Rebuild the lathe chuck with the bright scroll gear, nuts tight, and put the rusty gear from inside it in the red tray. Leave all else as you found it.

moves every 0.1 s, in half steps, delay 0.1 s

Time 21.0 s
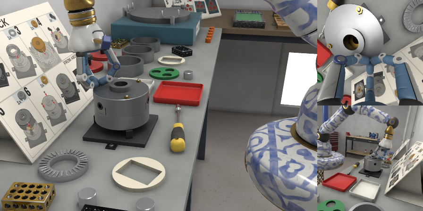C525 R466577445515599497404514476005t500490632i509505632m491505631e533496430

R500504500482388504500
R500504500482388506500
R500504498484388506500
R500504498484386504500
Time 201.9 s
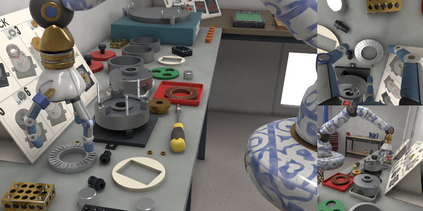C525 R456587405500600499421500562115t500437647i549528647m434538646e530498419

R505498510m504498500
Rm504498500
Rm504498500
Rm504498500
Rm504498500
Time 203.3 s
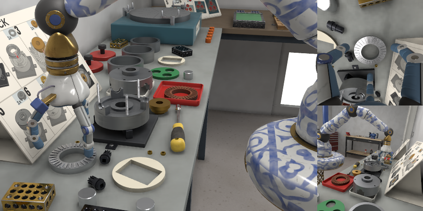C525 R457593407500600500429500571108t500438647i554531646m446531646e530498418

R500538502
R500526500
R502512500
hold
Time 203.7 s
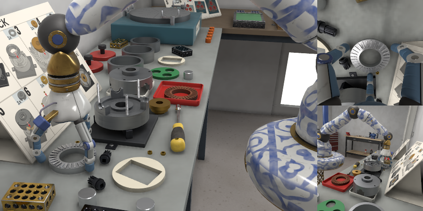C525 R457600407500600500430500571108t500438647i554531646m446531646e527501418

hold
Rt500501500i497498500m503498500
R500500500500502500500t500504500i495497500m505497500
Rm505497500
Rt500503500i495497500m505497500
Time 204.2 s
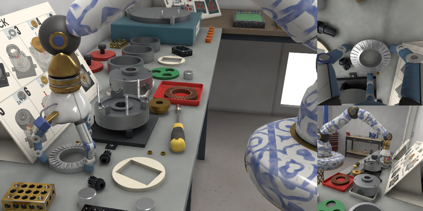C525 R457601407500600500430500572102t500440647i550529646m449529646e527501418

Rt500502500i495497500m505497500
Rt500502500i499500500m505497500
Rt500503499m501500500
Rt500504499
Rt500504500
Rt500499500i498499500m502499500
Rt500510500i484491499m516490499
Rt500522497i470482494m531482494
Rt500531494i461477489m540477488
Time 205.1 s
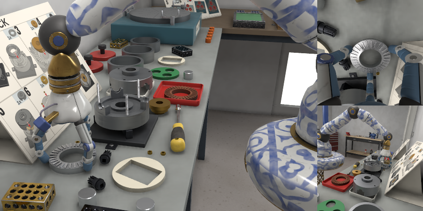C525 R457601407500600500430500572092t500447646i547528646m453527646e527501418

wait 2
R500494500
R500486500
R500466500
R500444500
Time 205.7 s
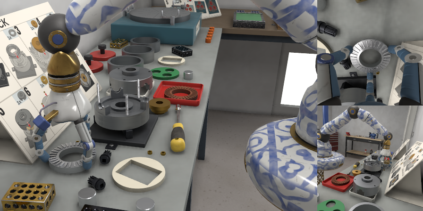C525 R457599407500600500430500572091t500447646i547527646m454526646e528501418

R500424500
R498410500
R502408504500502500500
R507412509
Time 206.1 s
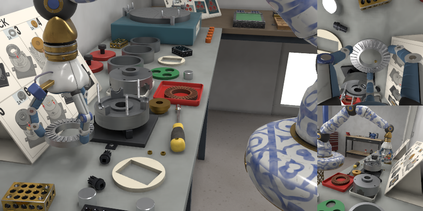C525 R457582407500600500430500572091t500447646i547527646m454526646e532496418

R515418525500502500500
R524428540500502500500
R538450555500502500500
R545468566
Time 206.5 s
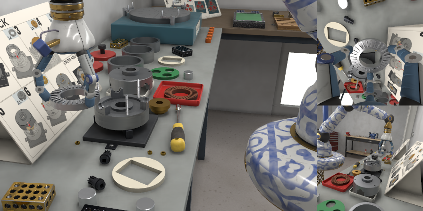C525 R461566414499600500431499573091t500447646i547527646m454526646e539489420

R547482572500502498500
R547490572
R547498572500502500500
R547504570502504500500
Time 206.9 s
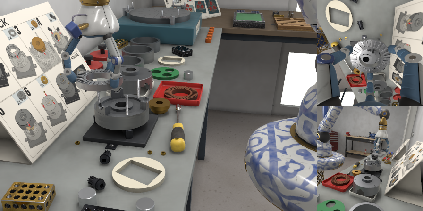C525 R472564429500600500432500574091t500447646i547527646m454526646e549482425

R540520562
R531534547
R517540526
R507542507
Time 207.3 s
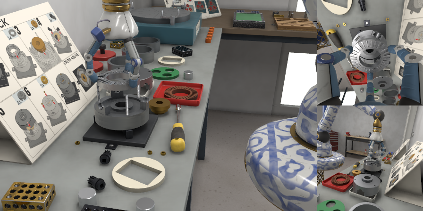C525 R479570441500600500433500575091t500447646i547527646m454526646e554480428

R502542500e487510513
R502540500e487510513
R500532500e486508505
R500524498
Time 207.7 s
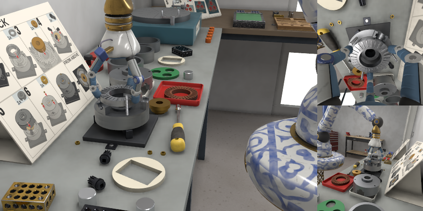C525 R480580442500600501433500575091t500447646i547527646m454526646e552482431

R502510500
hold
R500494500
hold
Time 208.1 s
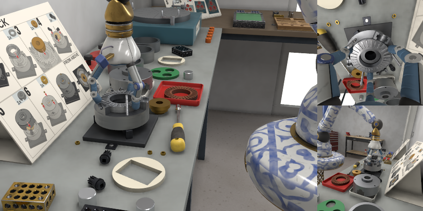C525 R480583442500600501433500575091t500447646i547527646m454526646e550482431

hold
R500500500498502500500
R500504502
R500506502
R500506500
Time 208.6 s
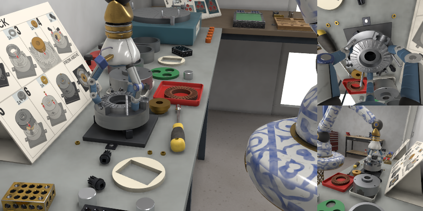C525 R480584442500600500434500575091t500447646i547527646m454526646e550483431

R500506500
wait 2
R500502500
R498500500
R500500498
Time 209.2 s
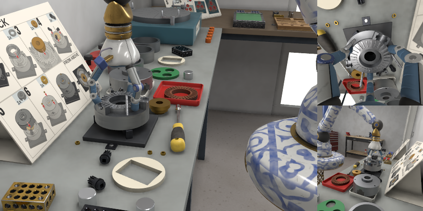C525 R480584442501600500434500575090t500447646i547527646m454526646e549483431

hold
R502500498
hold
hold
R504500500
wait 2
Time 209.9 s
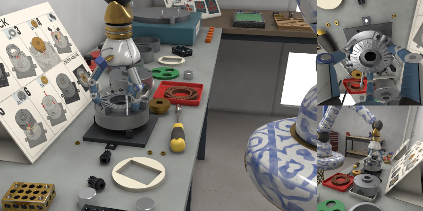C525 R480584442500600500434500575090t500448646i547527646m455527646e550483431

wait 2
R500500502
R500500504
hold
R498498502
R496494500
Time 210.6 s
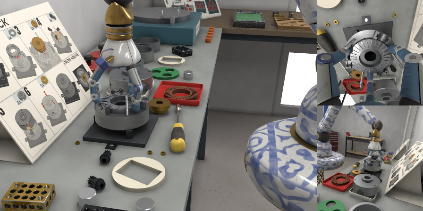C525 R480585442500600500434500575090t500447646i547527646m455526646e550483431

hold
R496494498
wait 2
R498498500
R500502500
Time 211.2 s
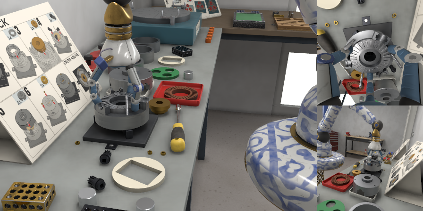C525 R480584442500600500434501575090t500447646i547527646m454526646e549483431

hold
hold
R500498500
R500500500t500522497i470483494m529483494
Rt500508500i490494500m510494500
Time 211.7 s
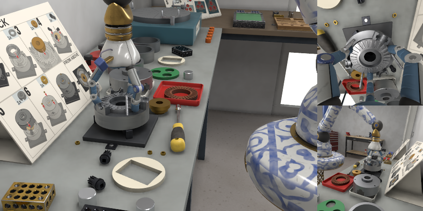C525 R480585442500600500434500575091t500447646i547527646m454526646e549483431

Rt500499500i501500500m499500500
Rt500499500i501501500m499501500
Rt500499500i501501500m499501500
Rt500499500i501501500m499501500
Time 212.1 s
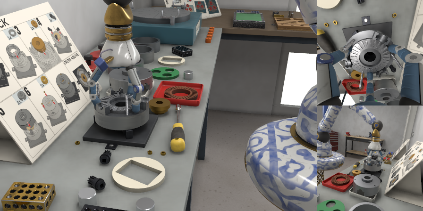C525 R480585442500600500434500575096t500444646i549528647m452527646e549483431

Rt500495500i504502500m495503500
Rt500494500i504502500m495503500
R500500500t500496500i502502500m495503500
Rt500499500m496503500
Rt500501500
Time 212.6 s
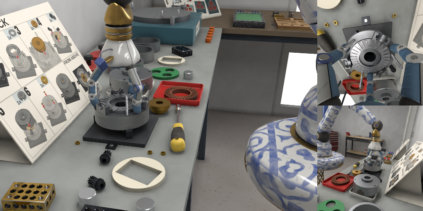C525 R480585442500600500434500575105t500439646i552530647m447530646e549483431

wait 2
Ri500499500m500500501
Rm501500501
R500496500m502499500
R500480500
R500464500m502498500
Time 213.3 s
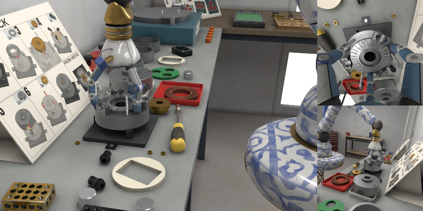C525 R480584442500600500434500575106t500440646i552530647m447531647e549483431

R500456500m501499500
R500454502500496500500t500502500i498499500m502499500
R511450513500472500500t500508500i493496500m507496500
R525450528500446500500t500511500i490494500m510494500
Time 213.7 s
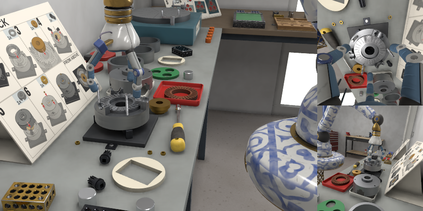C525 R480574442500600500431500572102t500441646i551529647m449530647e553481430

R543464548500432500500t500509500i489494500m510494500
R557482565500428500500t500506500i496498500m504498500
R564492572502428500500t500504500i495498500m504498500
R563500570502428500500t500504500m504498500
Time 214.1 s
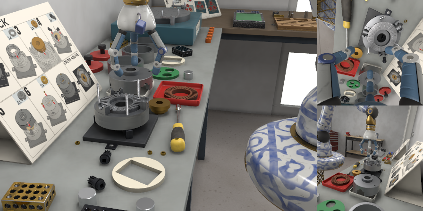C525 R492567456499600500402499522080t500453647i541524647m458524647e564476433

R555520563502422498500t500502500i496498500
R545544550502416498500t500510498i487492497m513492497
R525566530502420500500t500503500i497498500m503498500
R509576509502434500500t500499500i502501500m498501500
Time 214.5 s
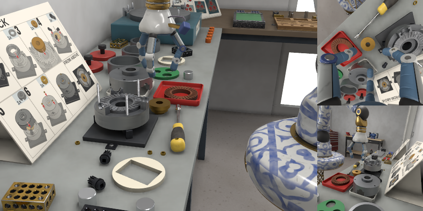C525 R501574466500600500405500469062t500459646i533519645m467519646e568476436

R502562500502452500500t500496501
R502542498500468500500
R500520500500484500500
R498506500
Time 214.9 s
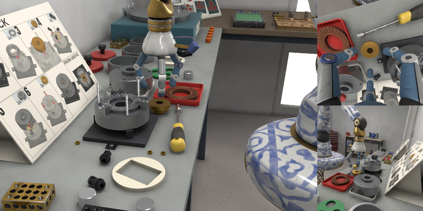C525 R502587466500600499421500439071t500456646i537522646m462522646e564479442

hold
hold
hold
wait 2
R504516500
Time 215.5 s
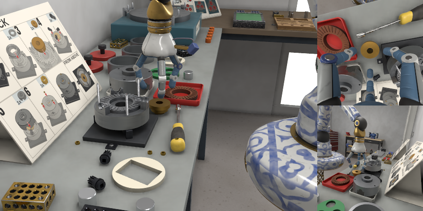C525 R502587467500600500421500439071t500456647i537522646m462522646e564479442

R504534498
R504540498
R502538500
R502530500
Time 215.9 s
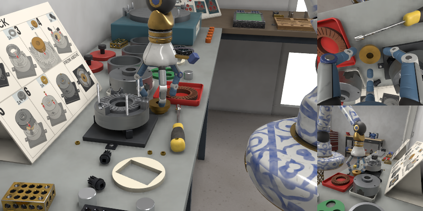C525 R502594466500600500421500439071t500456647i537522646m462522646e562480444

R500518500
R500508500
hold
hold
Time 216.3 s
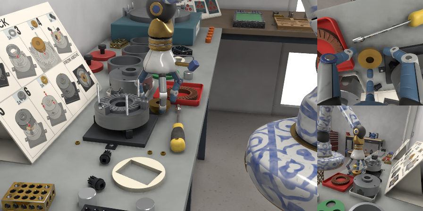C525 R503598466500600500421500439071t500456647i537522646m462522646e559482446

Rt500503500i498499500m502499500
Rt500505500i496498500m504498500
Rt500505500
Rt500505500i496498500m504498500
Rt500505500i496498500m504498500
Rt500505500i496498500m504498500
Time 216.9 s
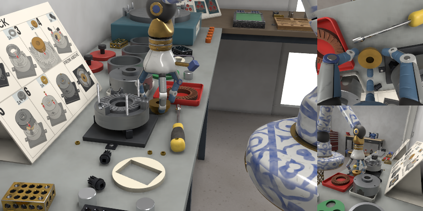C525 R502598466500600500421500439062t500462647i534520646m466520646e559482446

Rt500505500i496498500m504498500
Rt500499500i497498500m504498500
R500500500t500501499i500499500m500499500
Rt500510497i490494497m510494497
Rt500519494i480488492m520488492
Rt500524491i473485487m527484487
Ri474485488
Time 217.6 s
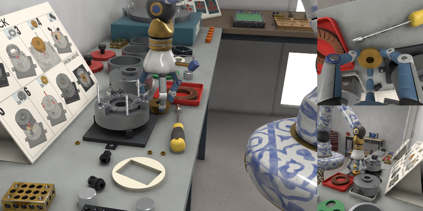C525 R503598466500600500421500439053t500466646i529517646m470518646e559482446

Rt500522492m526484488
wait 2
R500490500
R500476500500504502500
R500446500500522502500
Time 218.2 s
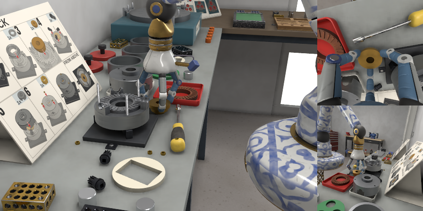C525 R503597466500600500421500439052t500467646i529517646m470518646e560482445

R500418500500542500500
R500402500500552498500
R498398498500560498500
R486400485498570500500
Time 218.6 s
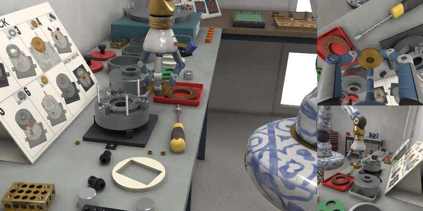C525 R503581466500600500407500462052t500467646i529517646m470518646e566477439

R471410469498578500500
R453438450500580498500
R439470434500576498500
R432496426498574500500
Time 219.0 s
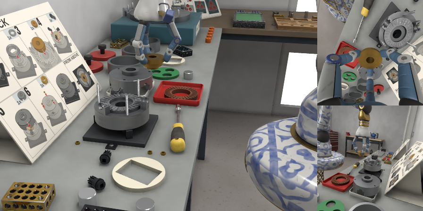C525 R497563460500600500402500519052t500467646i528517646m470517646e568475432

R434514426498572502500
R446532439500564500500
R461546456500552500500
R479552476498530502500
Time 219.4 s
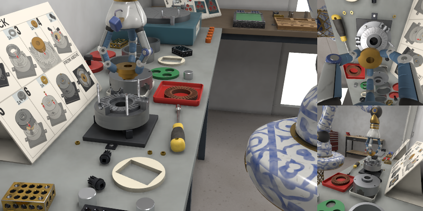C525 R483566445501600501426500567052t500467646i528517646m470517646e557478429

R495550492e483512512
R500542502
R502532502
R502514500
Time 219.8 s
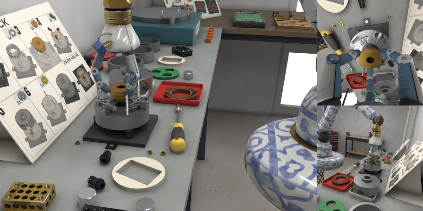C525 R480577442500600500435500576052t500467646i528517646m470517646e552481431

hold
hold
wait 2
R500504500
R498510500502502500500
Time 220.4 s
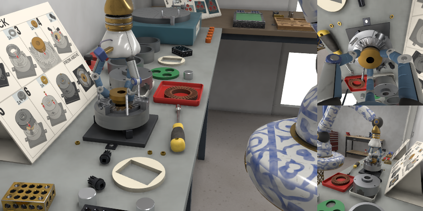C525 R480579441500600500435500576052t500467646i528517646m470517646e552482431

R498512500
R500510498
hold
R500500500i475483488m527485488
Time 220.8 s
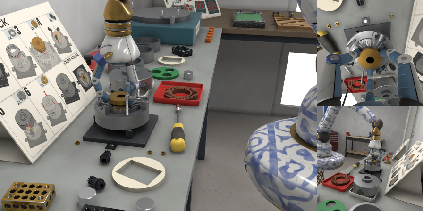C525 R479582441500600501435500576052t500467646i528517646m470517646e550483431

hold
hold
R500498500
hold
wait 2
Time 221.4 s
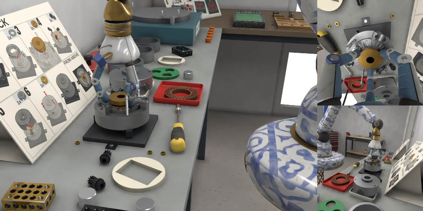C525 R479582441500600501436500576052t500467646i529517646m470518646e550483431

R500500500t500513496i484490494m517490494
Rt500502499i497498499m503498499
Rt500499500i501500500m499500500
Rt500499500i501501500m499501500
Rt500499500i501501500m499501500
Rt500498500i502501500m498501500
Rt500494500i505503500m495503500
Rt500493500i506503500m494503500
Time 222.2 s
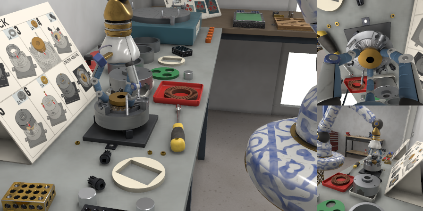C525 R479582441500600501435500576057t500464646i531518646m468519646e550483431

Rt500493500m494503500
Rt500498501m495502501
Ri502501501
Ri500500501m499500501
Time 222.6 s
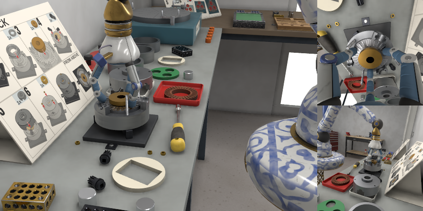C525 R479582441500600501435500576071t500457647i536521646m462522646e550482431

Rt500504499i494496499m506496499
Rt500508498i489493498m511494498
Rt500508498i490494498m512493498
R500494500t500502500i498499500m505498500
R500482500t500494501i507504501m495503501
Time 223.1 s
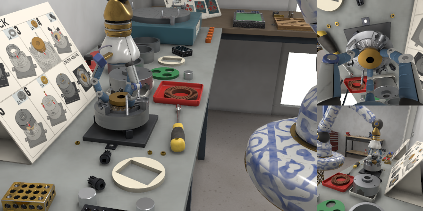C525 R479582441500600501435500576055t500464645i530517645m468518645e550483431

R500470498t500493501i508505501m494504501
R500478500t500495501i506504501
R500492500i502501500m498501500
hold
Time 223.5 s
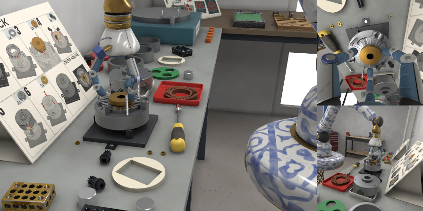C525 R480578441500600501435500576069t500458647i537521647m463521647e552481430

R500498500t500501500i499500500
R500488500
R500474498498502500500t500503500i498499500m502499500
R498464480498512500500t500508500i493496500m507496500
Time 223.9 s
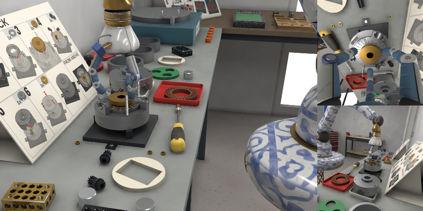C525 R479576441500600500436500577068t500458647i536521647m464521646e552481430

R498462456500524500500t500512500i490494500m510494500
R495472430500534500500t500512500i490494500m510494500
R494486416500542500500t500504500
R493500410498544498500t500506498i492495498m507496498
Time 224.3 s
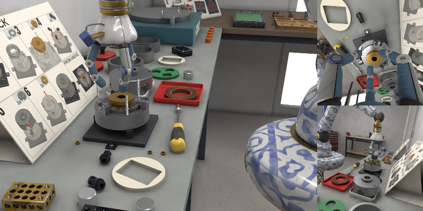C525 R479569430499600500453499588045t500471647i527515647m473515646e554479426

R493510410498542498500t500503500i498499500m501499500
R494530416500542500500t500502500i498499500m502499500
R495550428500546500500t500509497i489494496m511494496
R497566452498544500500t500501500i499499500m501500500
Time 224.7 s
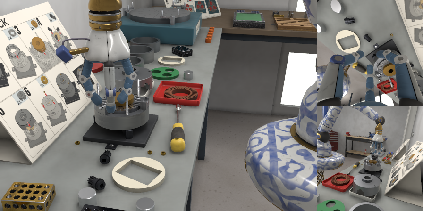C525 R477574411500600501485499599036t500474646i522513646m477513646e552480418

R499572474498538500500t500503499i497498499m503499499
R501560490500528502500t500496502i505503502m496502502
R500540498500516502500m498501502
R500518500498508500500t500498501
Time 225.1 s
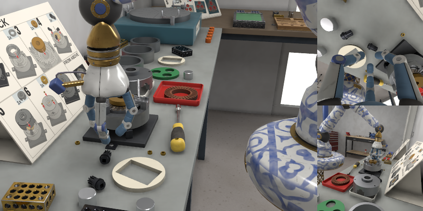C525 R477588406500600500511499599031t500476646i520511646m480512645e546484414

hold
hold
R500500500
hold
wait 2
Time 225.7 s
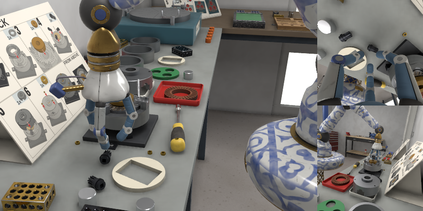C525 R476589406500600500513500599034t500475646i522513646m479512647e545485414

R492516497502496502500
R485534493502494502500
R485542493
R490540497500498500500
